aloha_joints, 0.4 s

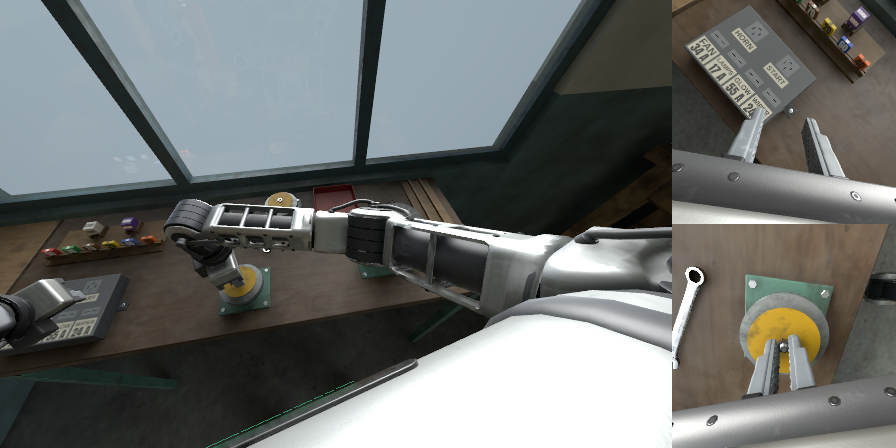R joints 52 -11 -72 66 -134 94 148, 399 115 853, 0 0 -100, -98 -18 0, 12. L joints 49 84 -77 123 -148 62 86, 410 405 926, 52 27 -81, 45 -89 0, 42. Torso joints 478. Base. Head -20 52. Camera 111 -26 1344, 58 -21 -79, -34 -94 0
[0.849, 1.466, -1.336, 2.154, -2.590, 1.076, 1.499, 0.38, 0.902, -0.184, -1.263, 1.148, -2.344, 1.635, 2.590, 0.11, 0.478, 0.000, 0.000, 0.000, -0.349, 0.906]

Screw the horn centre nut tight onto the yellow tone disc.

[0.849, 1.466, -1.336, 2.155, -2.590, 1.077, 1.499, 0.38, 0.886, -0.189, -1.239, 1.149, -2.372, 1.647, 2.743, 0.00, 0.478, 0.000, 0.000, 0.000, -0.350, 0.906]
